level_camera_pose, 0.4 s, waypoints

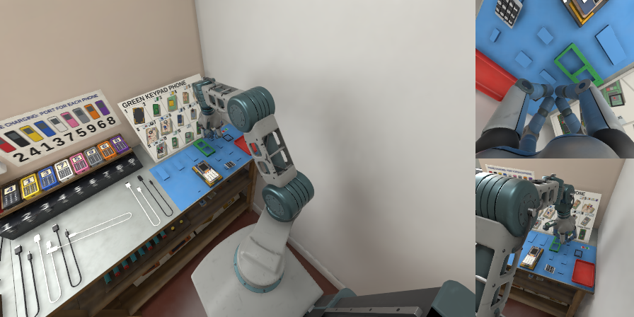R -119 585 664, 3 99 16, -71 -9 70, 11, tips 0 -16 155, 14 0 154, 0 14 155, -14 0 154. Base. Camera 666, 0 76 65, 100 0 0
R470646416503599516429491570011t500500500i500500500m500500500r500500500 B500500500

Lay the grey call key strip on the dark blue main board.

R479651439513597520469485594019t500497503i504500502m500504503r495500503
